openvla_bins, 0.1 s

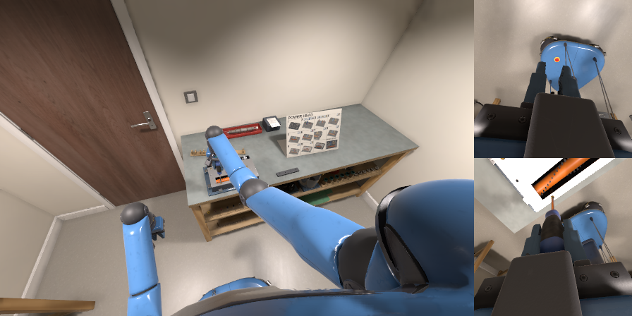R -96 45 899, 0 65 76, 99 10 -9, 30. L -331 327 724, 0 65 76, 96 -21 18, 22. Base. Head -16 49. Camera 1767, 0 -66 -76

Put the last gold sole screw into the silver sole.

128 128 128 128 155 161 0 128 128 128 128 128 128 59 128 128 128 128 128
